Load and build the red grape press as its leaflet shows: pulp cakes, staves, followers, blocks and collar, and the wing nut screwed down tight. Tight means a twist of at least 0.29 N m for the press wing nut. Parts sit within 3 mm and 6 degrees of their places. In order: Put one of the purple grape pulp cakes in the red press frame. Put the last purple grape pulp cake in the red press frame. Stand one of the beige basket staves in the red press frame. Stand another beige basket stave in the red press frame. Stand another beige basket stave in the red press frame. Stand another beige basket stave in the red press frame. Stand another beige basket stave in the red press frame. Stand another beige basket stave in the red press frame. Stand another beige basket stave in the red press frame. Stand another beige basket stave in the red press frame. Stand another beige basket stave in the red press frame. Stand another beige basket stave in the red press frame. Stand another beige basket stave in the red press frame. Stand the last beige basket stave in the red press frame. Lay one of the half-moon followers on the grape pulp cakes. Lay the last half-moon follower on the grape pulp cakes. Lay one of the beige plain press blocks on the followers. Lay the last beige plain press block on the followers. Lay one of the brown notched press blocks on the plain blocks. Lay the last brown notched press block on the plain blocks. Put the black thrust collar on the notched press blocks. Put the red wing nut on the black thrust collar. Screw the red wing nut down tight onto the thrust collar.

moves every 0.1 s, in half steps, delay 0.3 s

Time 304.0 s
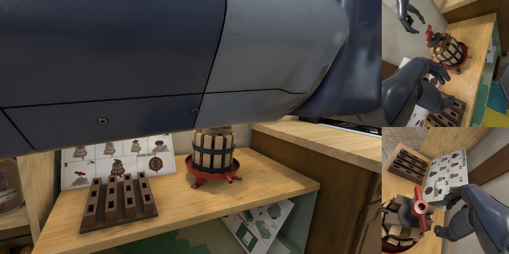C514 R525509439500600500401500487046t526521625i524584625m506580626r490540567l479539560e616499446 L497509349500600500462500408032t515476624i524430625m506430625r490460566l479461559e468497263

Rt487551464m498538477l483577507
Rt489525480m499516486l487552487
Rt492509493i498496504m499503497l498514492
Rt498491507i492471522m499469517r501488508l500500499
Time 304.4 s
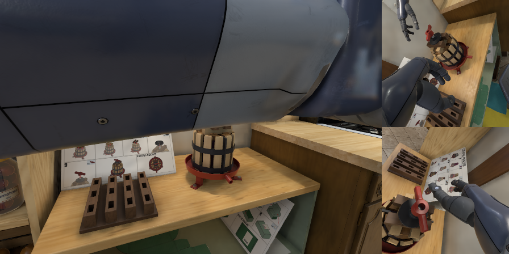C514 R525509438500600500401500487034t566594581i526641600m505645611r483628611l463599602e616499446 L497509349500600500462500408032t515476624i524430625m506430625r490460566l479461559e468497263

Rt492477513i490438530m499423514r503445517l503475512
Rt482462512i494418520m502401477r506409491l512437501
Rt470454500i498434506m503426456r506420458l515428474
Rt472463494m503468458r507455451l511449459
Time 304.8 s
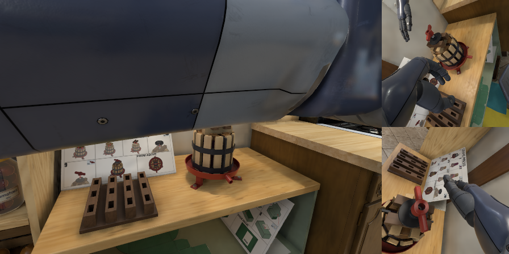C514 R525509439500600500401500487007t555594583i519616620m503617623r484621614l461610595e616499446 L497509349500600500462500408032t515476624i524430625m506430625r490460566l479461559e468497263

Rt481477493i500488497r503490468l505484468
Rt493492497i500498499m500498493l504499489
R502500499t498498499i500498500m500500495r500500495l502500495
R502510499t498498499i500498499l501500496
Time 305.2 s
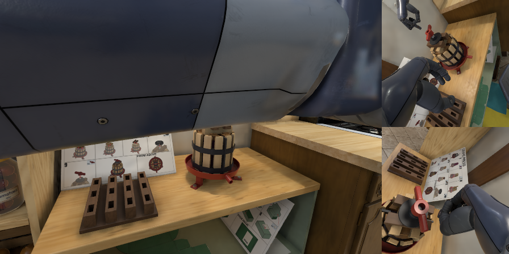C514 R525509439500600500401500487000t525547582i517551626m506543579r490540571l476538565e616499446 L497509349500600500462500408032t515476624i524430625m506430625r490460566l479461559e468497263

R503522497
R506528498e512514495
R509530498
R513524497i500502501
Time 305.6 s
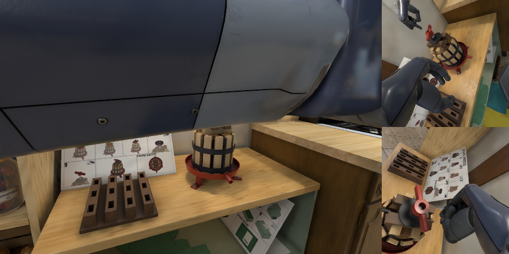C514 R525512438500600500401500487000t522544580i517547624m506543574r490540566l478539560e616501446 L497509349500600500462500408032t515476624i524430625m506430625r490460566l479461559e468497263

R522516495i500502501
R533508486
R542502476
R543498457
